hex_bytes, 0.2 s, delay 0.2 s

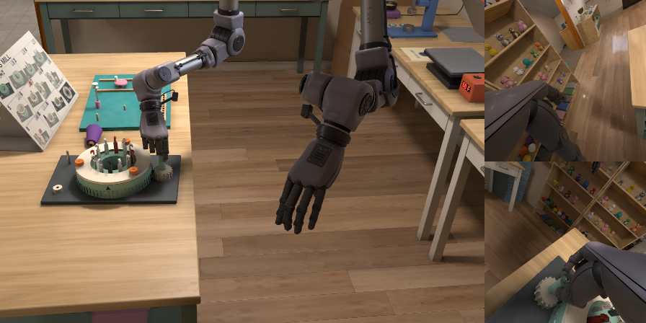R -220 858 1330, 0 100 -4, 28 -4 -96, 6, tips 15 31 124, 22 61 125, 5 44 67, -12 42 59, -27 39 54. L 131 620 793, 0 100 0, 62 0 78, 96, tips 15 12 123, 26 -105 124, 5 -106 125, -16 -106 122, -40 -102 103. Base. Camera 947, 2 55 84, 100 -3 0

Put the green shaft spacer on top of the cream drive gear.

800800800800800800E848007EF80080180F802800800800800800800800800800800800800800800800000800800800800800800800800800800800800800800800800800800
